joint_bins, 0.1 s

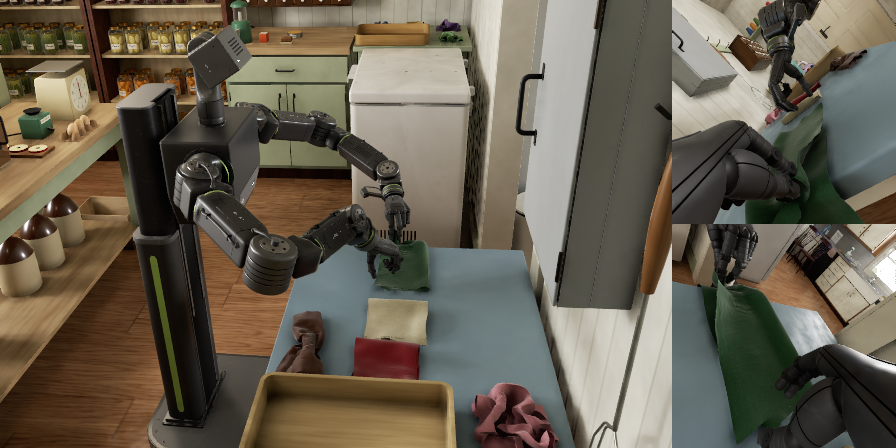R joints 76 51 -92 121 48 -54 48, 478 -99 807, 2 2 -100, 83 56 3, 38, tips 12 14 105, 20 65 105, 5 65 105, -8 34 55, -18 33 50. L joints 58 56 -79 96 137 -35 -79, 495 119 786, 11 -46 -88, -20 86 -47, 0, tips 12 -36 106, 21 -42 106, 2 -39 106, -8 -36 47, -18 -35 43. Torso joints 617. Base. Camera 561 -1469 1675, -13 87 -47, 99 13 -3

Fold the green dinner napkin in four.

129 123 127 125 126 123 136 130 128 128 128 128 128 128 128 128 128 128 128 128 128 128 128 128 128 128 128 128 128 128 0 128 128 128 128 128 128 128 128 128 128 128 128 128 128 128 128 128 128 128
